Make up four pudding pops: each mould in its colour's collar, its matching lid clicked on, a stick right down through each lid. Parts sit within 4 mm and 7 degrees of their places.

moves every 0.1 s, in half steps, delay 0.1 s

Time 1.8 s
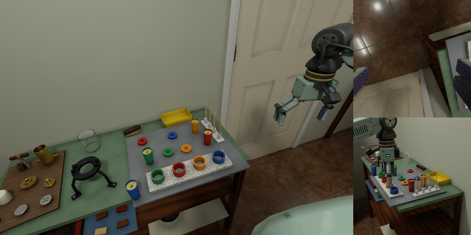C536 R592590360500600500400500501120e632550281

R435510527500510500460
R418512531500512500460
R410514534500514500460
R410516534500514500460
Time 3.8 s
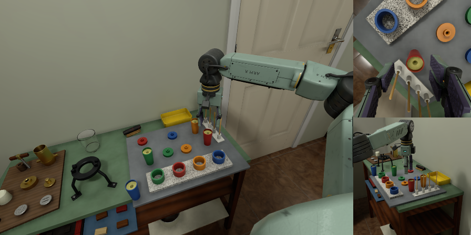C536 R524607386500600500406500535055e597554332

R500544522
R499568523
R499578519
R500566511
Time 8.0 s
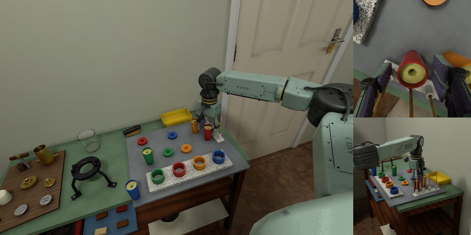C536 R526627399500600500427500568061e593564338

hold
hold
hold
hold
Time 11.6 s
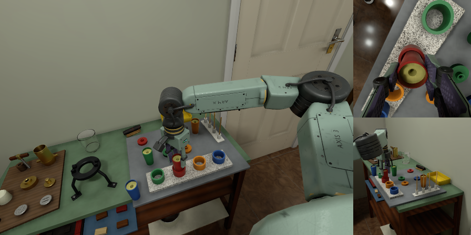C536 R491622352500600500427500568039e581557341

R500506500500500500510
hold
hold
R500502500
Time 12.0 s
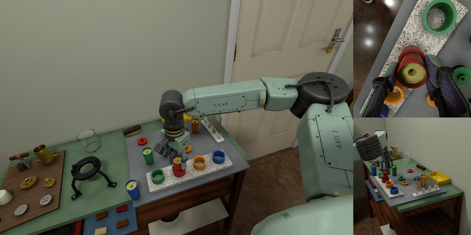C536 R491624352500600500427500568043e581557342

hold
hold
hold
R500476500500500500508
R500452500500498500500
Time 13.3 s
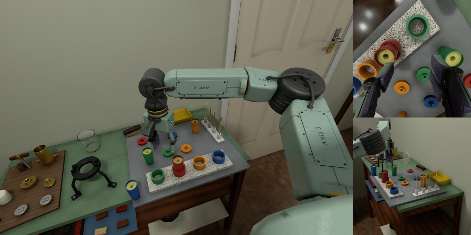C536 R478609358500600500407500536057e567555345

R439518531502466501500
R442520530502466501500
R451522525502472501500
R464524520502480501500
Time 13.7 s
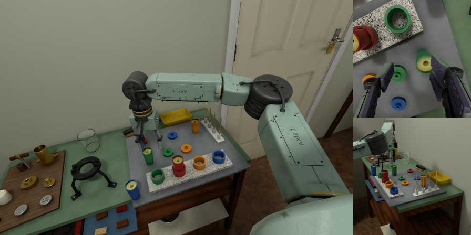C536 R465614365501600499401501510057e552560348

R481516509
R494504504
hold
hold
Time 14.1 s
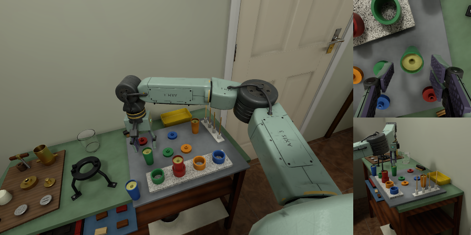C536 R459617368500600500400500501057e547562349

R501522498
R499546497
R498552499
R500542500
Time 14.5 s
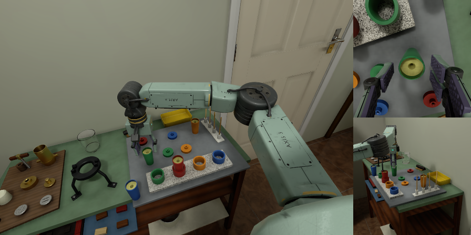C536 R459623368500600500400500501057e548565349

R500522500
hold
hold
R500498500500498500479
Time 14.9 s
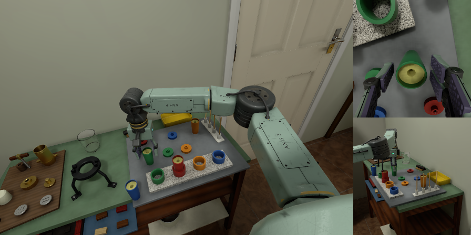C536 R459627368500600500400500502058e548567350

R500500500
hold
hold
hold
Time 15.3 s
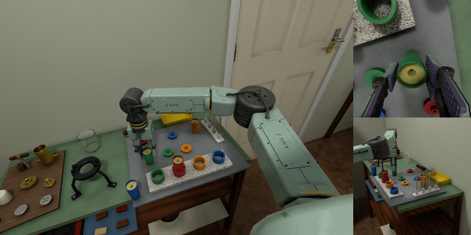C536 R459627368500600500400500501039e548567350

hold
hold
R500500500500500500496
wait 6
R501476498
R503450493
R514432471
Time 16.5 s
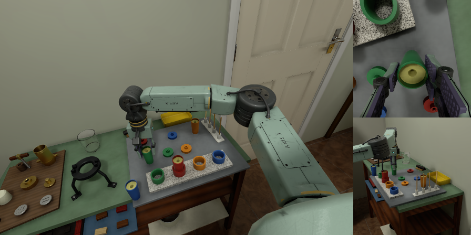C536 R459624367500600500400500501039e548566349

R529430447
R540450426
R544480414
R537502427
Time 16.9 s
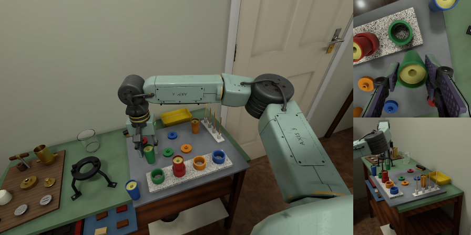C536 R466612355500600501400500501039e555559347

R526510448
R513508473
hold
hold
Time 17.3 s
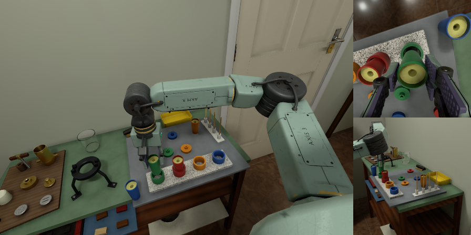C536 R471613345500600500400500501039e561558347

hold
R500514500
R500530500
R500538500
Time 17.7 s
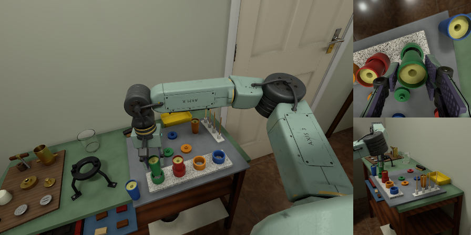C536 R471615345500600500400500501039e561558347

R500536500
R500530500
R500522500
R500512500
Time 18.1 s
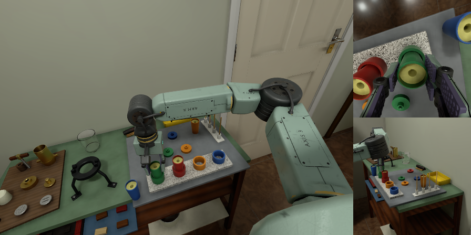C536 R471623345500600500400500501039e561562348

R500506500500500500510
hold
hold
hold
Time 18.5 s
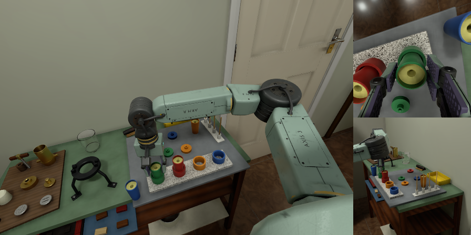C536 R471624345500600500400500501049e561563348

hold
hold
R500476500500500500508
R498450499
R495424496
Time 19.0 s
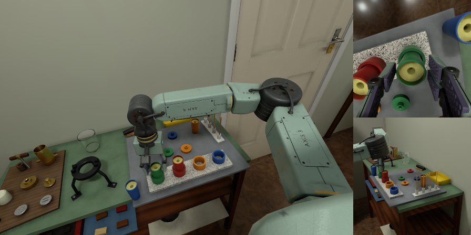C536 R471621345500600500400500501053e561562348

R485414489
R462440471
R440486456
R429524447
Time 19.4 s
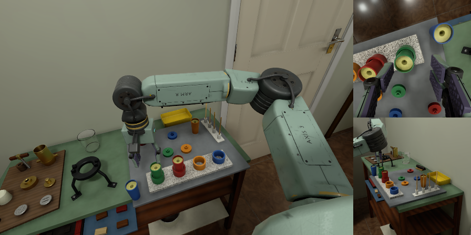C536 R465606341500600500400500501057e557554346

R436546452
R449548461
R467538475
R484522487
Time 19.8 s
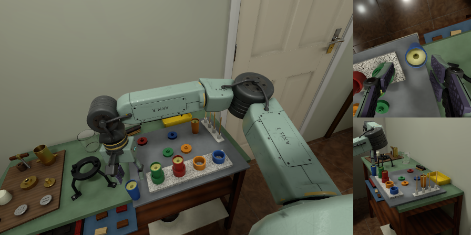C536 R452615331501600500400501501057e542556347

hold
hold
hold
R502524501
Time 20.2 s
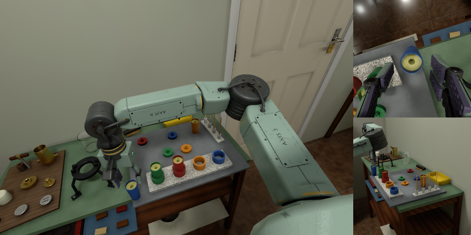C536 R451617330500600500400500501057e540558347

R502546501
R500550500
R500540500
R500522500
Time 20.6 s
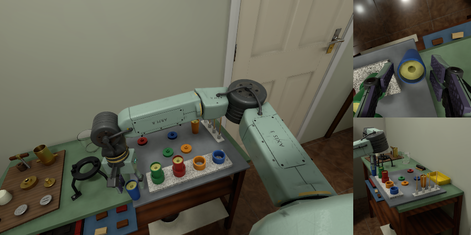C536 R451626330501600500400501501057e540561348

hold
R500500500
R500500500500500500479
hold
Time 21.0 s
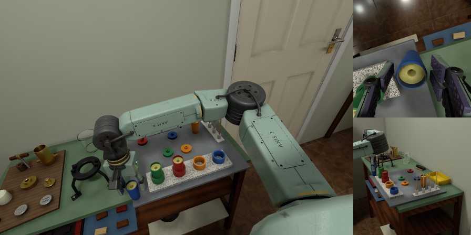C536 R451628330500600500400500501057e540563348

hold
hold
hold
hold
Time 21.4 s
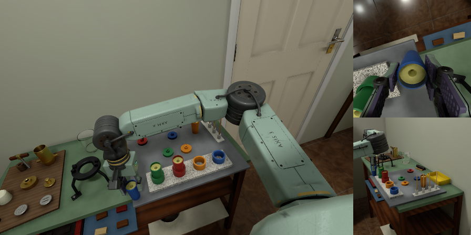C536 R451628330500600500400500501039e540563348

hold
R500502500500500500496
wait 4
R502476501
R504446502
R513416505
R528402512
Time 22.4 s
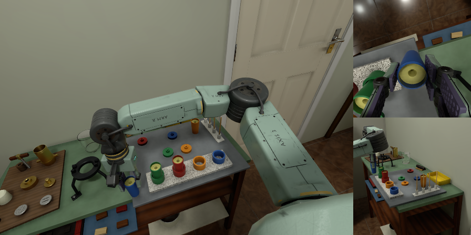C536 R452620331500600500400500501039e540560347

R547406522
R566422528
R581446534
R592464540
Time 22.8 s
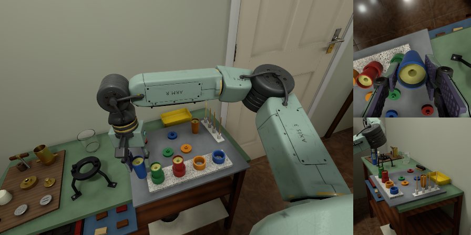C536 R464601336500600500400500501039e551551345

R599482543
R603496543
R603508543
R599514543
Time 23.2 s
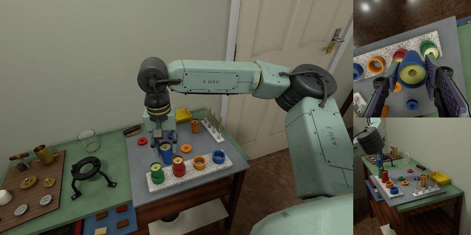C536 R486598345500600500400500501039e572552343

R601518544
R602520542
R602522542
R597524543e580510453
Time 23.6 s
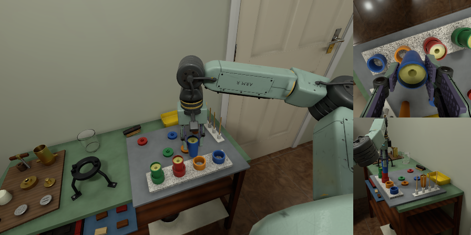C536 R508602355500600500400500501039e592558337

R596532540e572492446
R589538537e560506454
R564540529
R536538517
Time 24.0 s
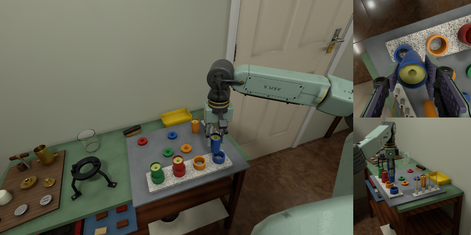C536 R528609363500600500400500501039e608561326

R517524507
hold
R500500500
hold
R500502500
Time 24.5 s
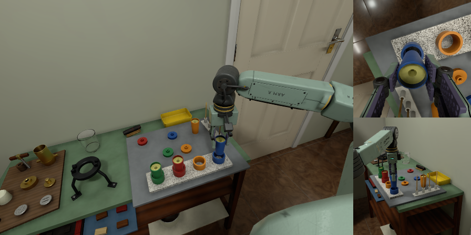C536 R532614365501600500400501501039e611564324

R500514500
R498528499
R499536497
R501536498
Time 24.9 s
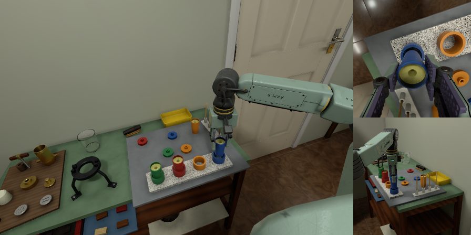C536 R532617365500600500400500501039e612566324

R500530500
R500520500
R500512500
R500506500500502500510
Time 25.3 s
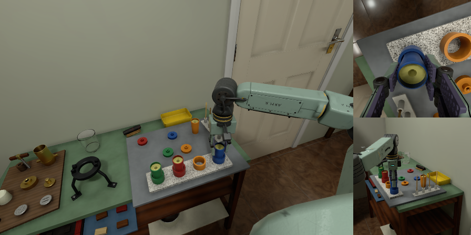C536 R532624364500600500400500501039e612569325

hold
hold
hold
hold
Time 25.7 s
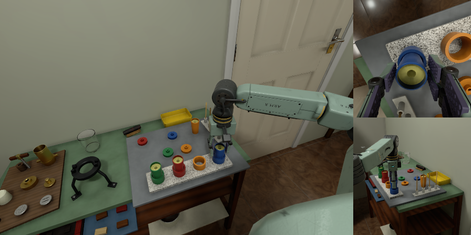C536 R532624364500600500400500502049e612569325

hold
R500474500500498500508
R499446502
R495424511
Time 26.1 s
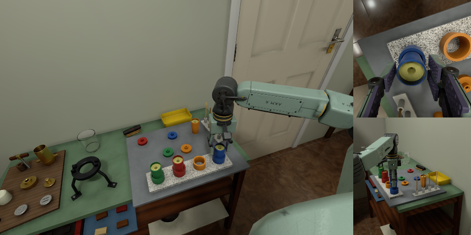C536 R532620364500600500400500501052e612568325

R489412526
R479426552
R469454576
R464488591
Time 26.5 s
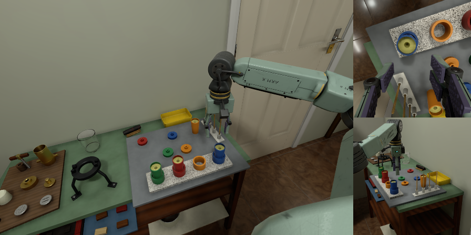C536 R528604373500600500400500501057e607560327

R462516597
R460532596
R460540596
R463542593
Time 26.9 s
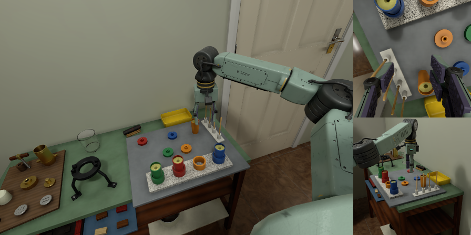C536 R520607393500600499400500501057e591561338

R465544589
R472540568
R480532548
R491520527
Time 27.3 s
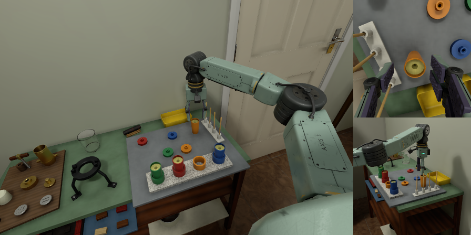C536 R513615410500600499400501501057e576566346

hold
hold
hold
R500524500
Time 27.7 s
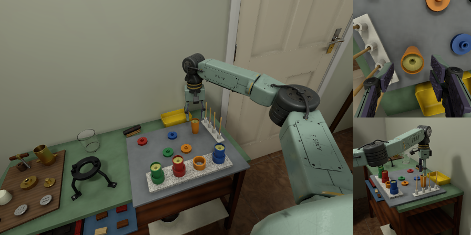C536 R512617412500600500400500501057e573567347

R498546499
R498550499
R500540500
R502522501
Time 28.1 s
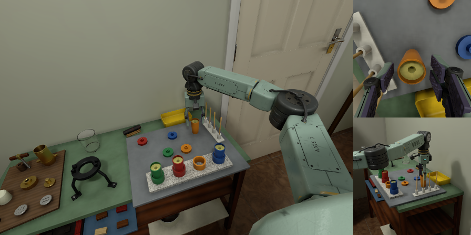C536 R512626412501600500400501501057e574571347

R500508500
hold
R500500500500500500480
hold
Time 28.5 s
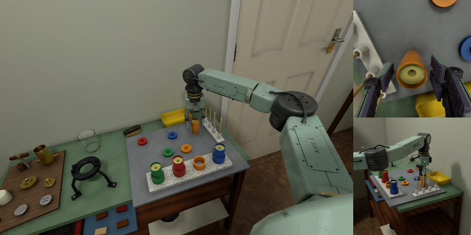C536 R512628412500600500400500501057e574572347

hold
hold
hold
R500500500500500500496
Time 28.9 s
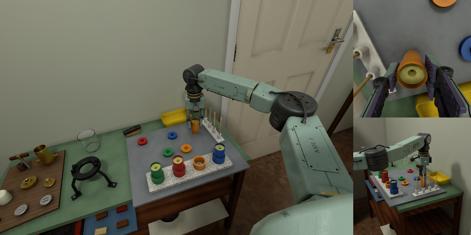C536 R512628412500600500400500501040e574572347

hold
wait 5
R500480489
R500458474
R499450445
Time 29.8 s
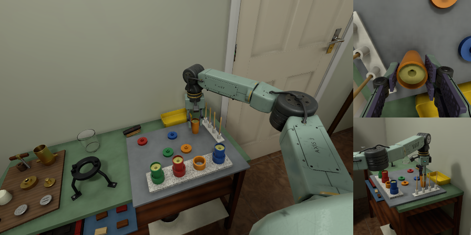C536 R512626411500600500400500501039e575571347

R499454415
R499464398
R499470393
R498476391497500501500
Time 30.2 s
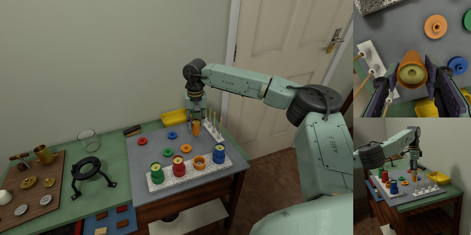C536 R512617395500600501400500501039e585566342

R498478389
R500484392
R500490396
R499504415
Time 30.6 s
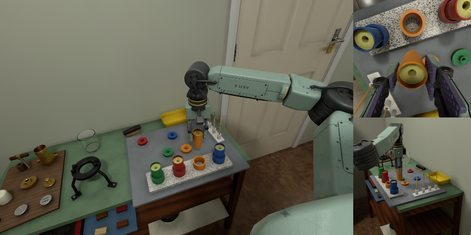C536 R512612371500600501400500501039e595562336

R500514444
R498512473
hold
R499500497
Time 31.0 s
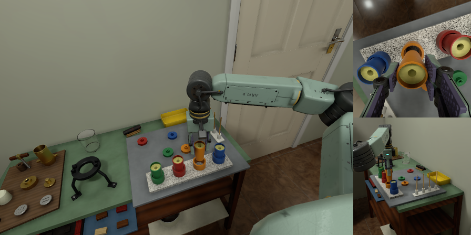C536 R512614358500600500400500501039e598562334

R500500500
R500502500
R500514500
R498528499
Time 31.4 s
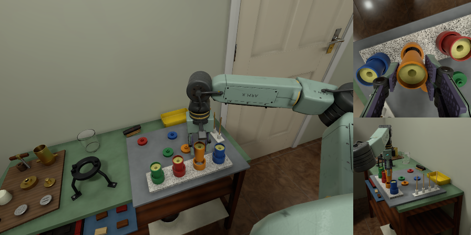C536 R512614358500600500400500501039e598562334

R498536499
R500536500
R500528500
R500520500
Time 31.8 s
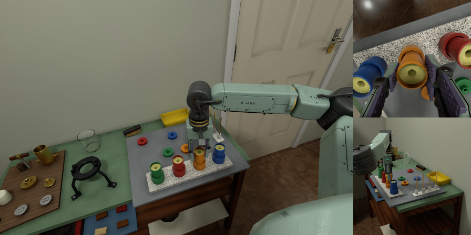C536 R511622358500600500400500501039e598565335

R500512500
R500506500500500500510
R500504500
hold
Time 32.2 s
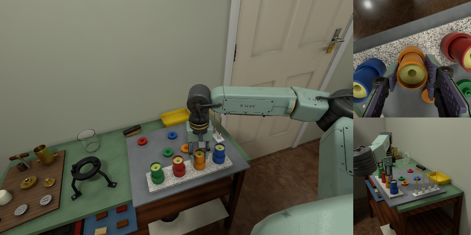C536 R511624358500600500400500501041e599567335

hold
hold
hold
R500478500500500500508
R499452502
